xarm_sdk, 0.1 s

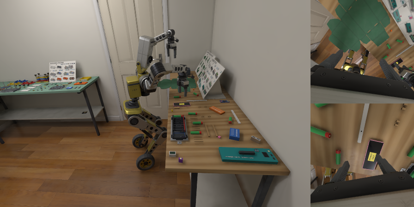R 307 -297 87, -1 -1 -100, 11 -99 0, 80. L 358 80 328, 0 0 -100, 21 -98 0, 110. Base. Camera -164 -1367 612, 18 87 -46, 96 -25 -9
right.set_servo_cartesian([306.9, -296.5, 87.1, 179.8, 0.8, 6.3])
right.set_gripper_position(617)
left.set_servo_cartesian([357.5, 80.1, 328.1, -179.8, -0.1, 12.0])
left.set_gripper_position(850)
base.move(0.0, 0.0, 0.0)

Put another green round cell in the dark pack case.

right.set_servo_cartesian([344.9, -244.7, 87.1, 180.0, 0.3, -9.7])
left.set_servo_cartesian([357.5, 80.0, 328.1, -179.8, 0.0, 12.0])
